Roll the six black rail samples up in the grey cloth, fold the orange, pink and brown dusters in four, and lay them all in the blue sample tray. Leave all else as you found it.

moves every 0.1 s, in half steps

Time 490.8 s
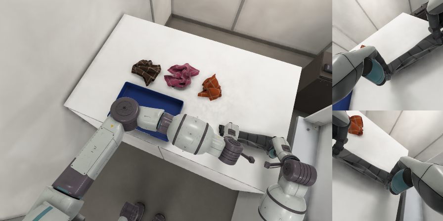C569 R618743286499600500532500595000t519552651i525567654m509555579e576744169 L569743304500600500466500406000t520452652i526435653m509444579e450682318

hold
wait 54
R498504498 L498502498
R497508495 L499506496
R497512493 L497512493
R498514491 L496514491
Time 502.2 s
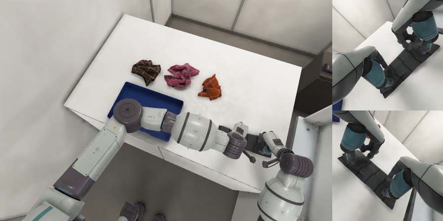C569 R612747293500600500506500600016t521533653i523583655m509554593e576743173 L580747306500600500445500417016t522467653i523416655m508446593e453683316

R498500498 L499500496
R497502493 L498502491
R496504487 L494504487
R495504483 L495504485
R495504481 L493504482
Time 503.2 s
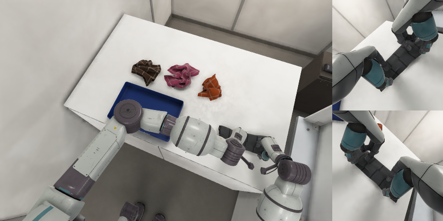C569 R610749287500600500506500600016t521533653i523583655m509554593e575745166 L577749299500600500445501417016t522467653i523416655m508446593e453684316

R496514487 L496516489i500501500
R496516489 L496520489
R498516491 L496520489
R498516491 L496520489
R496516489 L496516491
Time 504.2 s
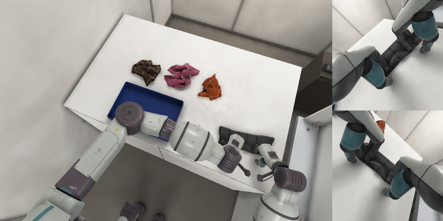C569 R608755280500600500506500600016t521533653i523584655m509554593e572747158 L575755293500600500445501417016t522467653i523416655m508446593e453688315

R493502480 L493502480
R493502480 L493500482
R495502481 L493500480
R495500483 L493502480
R495500481 L493502480i499501500
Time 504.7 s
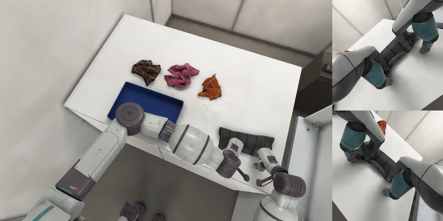C569 R606755276500600500506500600016t521533653i523584655m509554593e571748153 L573755288500600500445500417016t522467653i523416655m508446593e453689314

R493500480 L495502483
R493500480e492506486 L495500483
R493500482 L493500482i500501500
R495500483 L493500480
R495500483 L495500483e502496498
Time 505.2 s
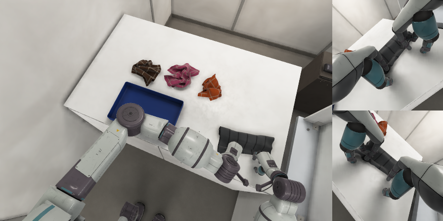C569 R604755271500600500506500600016t521533653i523584655m509554593e570749149 L572755283500600500445500417016t522467653i523417655m508446593e454690314

R493498482 L495496483
R495494485 L495492485i500499500
R496490487 L494490487
R498486491 L498486491
R497486493 L499486494
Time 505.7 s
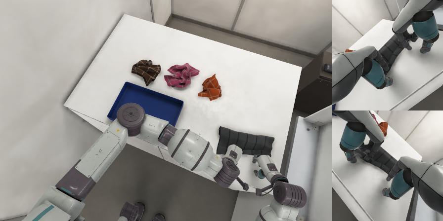C569 R603753267500600500506500600016t521533653i523584655m509554593e569748146 L570753280500600500445500417016t522467653i523416655m508446593e454689314

R499490496 L499490496
R500494498
R500498500 L500498500
hold
hold
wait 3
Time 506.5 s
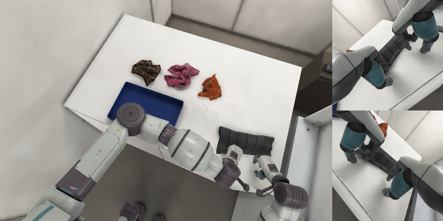C569 R603752266500600500506500600016t521533653i523584655m509554593e570748146 L570752279500600500445500417016t522467653i523416655m508446593e455688314

R497492495500506500500 L502488502500498500500
R492482490500510500500 L501474504500494500500
R487470481500516500500 L504456509500490500500e508478501
R482462474500520500500 L506450513500486500500e512470500
R476462467500524500500 L512452521500486500500
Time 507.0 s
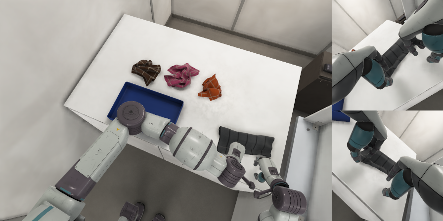C569 R600746262500600500519500598016t521533653i523584655m509554593e569748143 L571743281500600500451500413016t521467653i523416655m508446593e456684314

R466468463500524502500 L520464526500486500500
R463476461500524502500 L526478533500488500500
R461482458498524500500e476516477 L528490534500490500500
R459486456498524500500 L530494534500490500500
R459486458498522500500 L530494534502492500500e520488490
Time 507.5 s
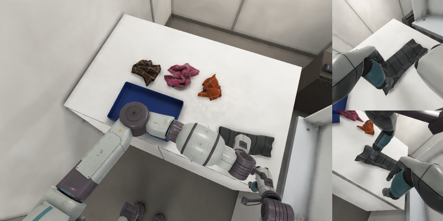C569 R590740252500600501539499592016t521533653i523583655m509554593e563751137 L578738290500600499460499408016t522467653i523416655m508446593e460682312

R468488466498518500500 L525494529502494500500
R476492475498512502500 L518498522502494500500i500501500
R488496488500506502500
L503500505
hold
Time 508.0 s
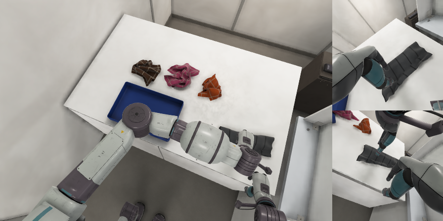C569 R586739247500600501546500589016t521533653i523583655m509554593e560753134 L581738293500600500463500407016t522467653i523417655m508446593e463681310

R500500500498500500500 L500500500
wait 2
Li500499500
Lt500505501i500493501m500500505
Lt499519502i500480502m499497523
Lt500531502i502469501m498473550
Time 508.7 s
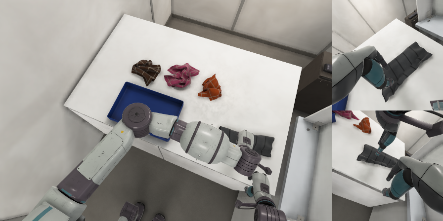C569 R586739247500600500546500589016t521533653i523583655m509554593e561753134 L581738293500600500463500407025t521473654i523409656m508446600e463681310

Lt501535500i503463498m496434555
Lt501530496i506474497m498436537
Li506485497m500455512
Li504495499m501477500
hold
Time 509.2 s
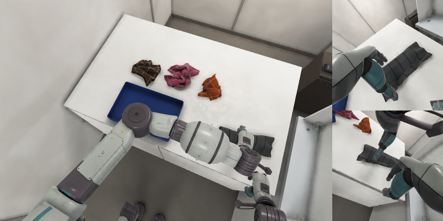C569 R586739247500600500546500589016t521533653i523583655m509554593e561753134 L581738293500600500463500407118t522513652i530373654m506377655e463681310

hold
hold
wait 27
Lt500498501i500503501m500501500
L507502505t500489502i500507501m500504500
L516502513500498500500t500486502i500510501m500508500
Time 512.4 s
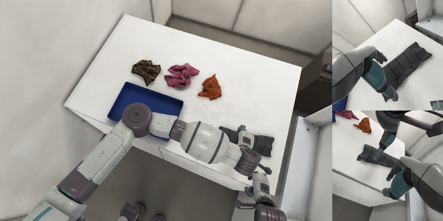C569 R586739247500600500546500589016t521533653i523583655m509554593e561753134 L582738294500600500463500407119t522511652i530374654m506371654e464681310

L527504521500496500500t500485501i500510500m500510500
L534506525500494500500t499490500i500510500m500511500
R500500500 L537508529500494500500t499497500i500504500m500511500e526496480
L539506530500494498500t500497500i500505500m500505500e530492479
L539506532500494498500i500504500m500505500
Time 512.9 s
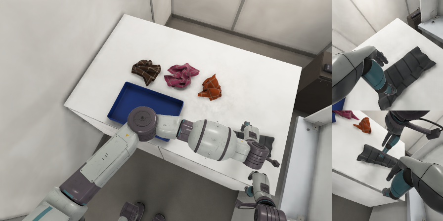C569 R586739247500600500546500589016t521533653i523583655m509554593e561753134 L590739300499600500467499405090t521496653i530386655m506386654e470680305

L537508529500494498500t500496500i500501500m499500500
L536512527500494498500t500487500i500506501m500504500
L530516524502494498500t499500500i500501500m500502500
L519524516t500496500i500505500m500503500
L509528508t500507499i500498499m500501500
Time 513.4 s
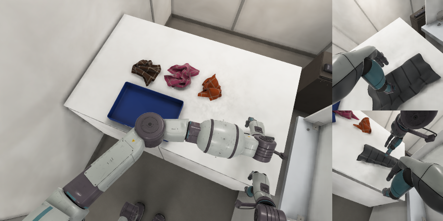C569 R586739247500600500546500589016t521533653i523583655m509554593e561753134 L598742306499600500472499404079t521489654i530391655m506389654e476682299

L502530500t500504500
L500528500i500498500
L500524500t500502500
L500522500e500504498
L500518500
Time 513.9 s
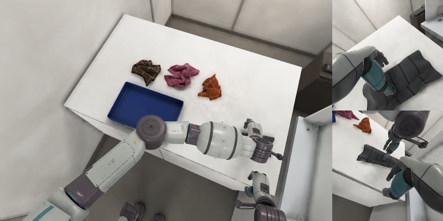C569 R586739247500600500546500589016t521533653i523583655m509554593e560753134 L599750306500600500472500404084t521494653i530390655m506390654e476685298

L500516500
L500518500
L500518500
L500514500
L500510500
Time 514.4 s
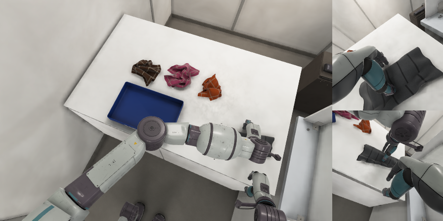C569 R586739247500600500546500589016t521533653i523583655m509554593e560753134 L599754307500600500472500404084t521494653i530390655m506390654e477687297

hold
hold
L500500500
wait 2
Lt500498500i500501500m500502500
Lt500495500i500504500m500505500
hold
Lt500495500i500504500m500505500
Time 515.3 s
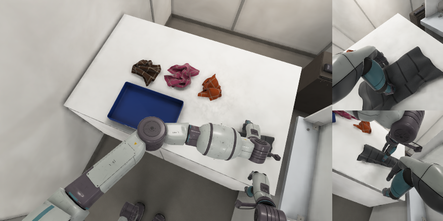C569 R586739247500600500546500589016t521533653i523583655m509554593e560753134 L599755307500600500472500404077t521491653i530393655m506394654e477687297

Lt500495500i500504500m500505500
Li500504500m500505500
Lt500496500i500505500m500505500
Lt500496500i500505500m500505500
Lt500496500i500505500m500505500
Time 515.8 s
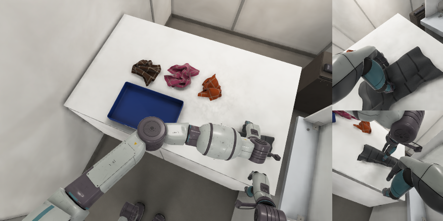C569 R586739247500600500546500589016t521533653i523583655m509554593e560753134 L599755307500600500472500404065t521485653i530399655m506401654e477687297

Lt500496500i500505500m500505500
Lt500496500i500505500m500505500
Lt500496500i500505500m500505500
Lt500496500i500505500m500505500
Lt500496500i500506500m500505500
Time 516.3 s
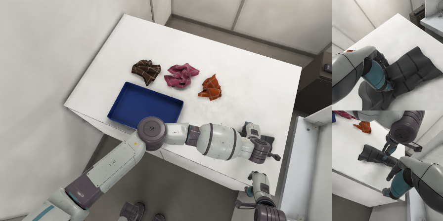C569 R586739247500600500546500589016t521533653i523583655m509554593e560753134 L599755307500600500472500404051t521479653i530407655m506409654e477687297

Lt500496500i500506500m500505500
Lt500496500i500506500m500505500
Lt500495500i500506500m500505500
Li500506500m500505500
Lt500499500i500507500m500506500
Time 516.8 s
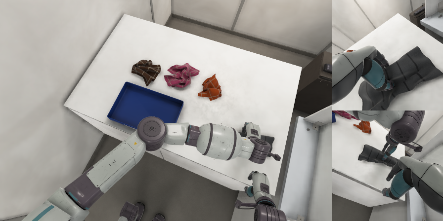C569 R586739247500600500546500589016t521533653i523583655m509554593e560753134 L599755307500600500472500404045t521479654i530413655m506414655e477687297

Li500502499m500506499
Lm500507499
Lm500507499
Lt501490499i500507499m500503499
Lt502477496i500515497m500507497
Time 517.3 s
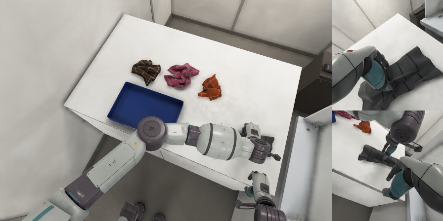C569 R586739247500600500546500589016t521533653i523583655m509554593e560753134 L599755307500600500472500404044t521481654i530416655m506417655e477687297

Lt503465492i500522494m500511495
Lt503462491i500523493m501512495
Li499523493
Li499524493m501512496
Lm500513495
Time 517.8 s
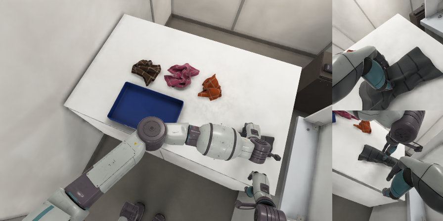C569 R586739247500600500546500589016t521533653i523583655m509554593e560753134 L599754306500600500472500404042t522479654i529417655m506417655e477687297

Lt503462490i500524492
Li500525492m500514495
Lt503461490
hold
hold
hold
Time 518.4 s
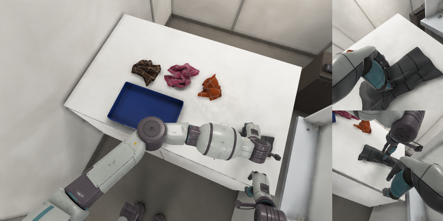C569 R586739247500600500546500589016t521533653i523583655m509554593e560753134 L599754306500600500472500404042t522479654i530417655m506417655e477687297

Lm501515495
hold
hold
Li499526492
Lt503460490
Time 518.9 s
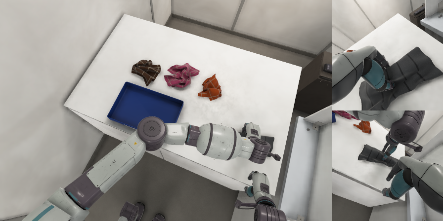C569 R586739247500600500546500589016t521533653i523583655m509554593e560753134 L599755307500600500472500404042t522480654i530417656m506417655e476687297

hold
Li500526491
Lm500515495
hold
hold
hold
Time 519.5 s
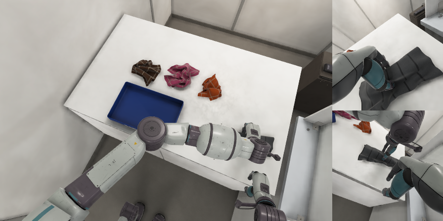C569 R586739247500600500546500589016t521533653i523583655m509554593e560753134 L599755307500600500472500404042t522480654i531417656m506417656e477687297

hold
hold
hold
hold
hold
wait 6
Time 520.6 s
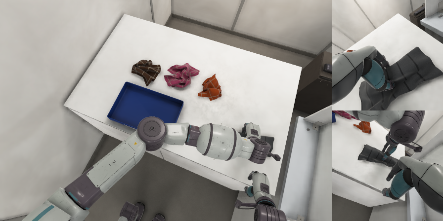C569 R586739247500600500546500589016t521533653i523583655m509554593e560753134 L599755307500600501472501404042t522480654i531417655m506417656e477687297

hold
hold
hold
hold
hold
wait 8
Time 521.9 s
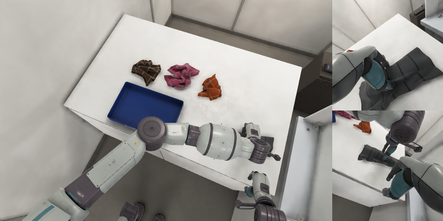C569 R586739247500600500546500589016t521533653i523583655m509554593e560753134 L599755307500600501472501404042t522480654i531418655m506418656e477687297

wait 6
L500502500
hold
hold
L500498500
L500494500
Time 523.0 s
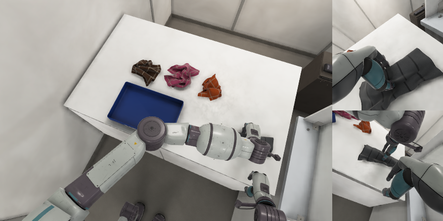C569 R586739247500600500546500589016t521533653i523583655m509554593e560753134 L599754307500600501472501404042t522480654i531418655m506418656e477687297

L500490500
L500486500m501515494
L500482500t503459489
L500478500
L498472500
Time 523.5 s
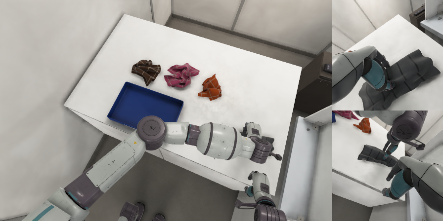C569 R586739247500600500546500589016t521533653i523583655m509554593e560753134 L599752306500600500472500404042t522480654i531418655m506418656e476686298

L498466502
L496462501
L496460501e498474510
L498460500
L498462502
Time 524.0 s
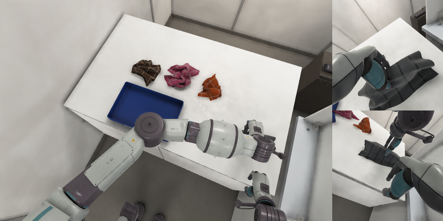C569 R586739247500600500546500589016t521533653i523583655m509554593e561753134 L598743307500600500472500404042t522480654i531418655m507418656e476682300

L498462500
L496464501500502500500
L496470499
L498478500
hold
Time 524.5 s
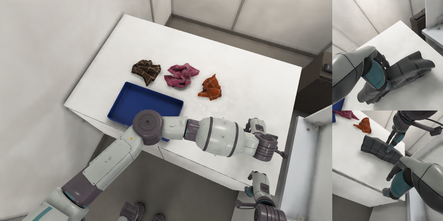C569 R586739247500600500546500589016t521533653i523583655m509554593e561753134 L597736307500600500471500404042t522480654i531418655m507418656e475679301

hold
hold
L498496500
hold
hold
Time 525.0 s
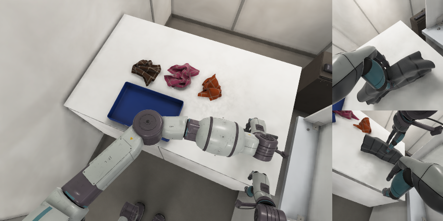C569 R586739247500600500546500589016t521533653i523583655m509554593e561753134 L597736307500600500471500404042t521480654i531418655m507418656e475679301

hold
hold
hold
hold
hold
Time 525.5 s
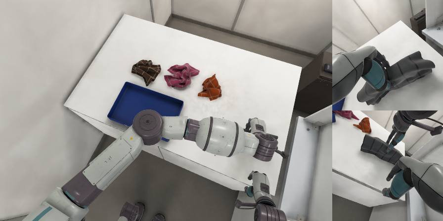C569 R586739247500600500546500589016t521533653i523583655m509554593e561753134 L597736307500600500471501404042t521480654i531418655m507418656e475679301

hold
L500496500
hold
hold
hold
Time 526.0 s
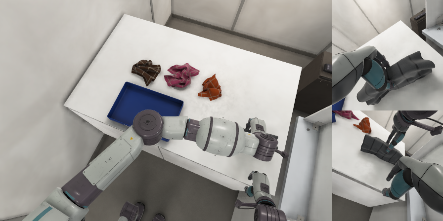C569 R586739247500600500546500589016t521533653i523583655m509554593e561753134 L597736307500600500471500404042t521480654i531418655m507418656e475679301

hold
hold
hold
hold
hold
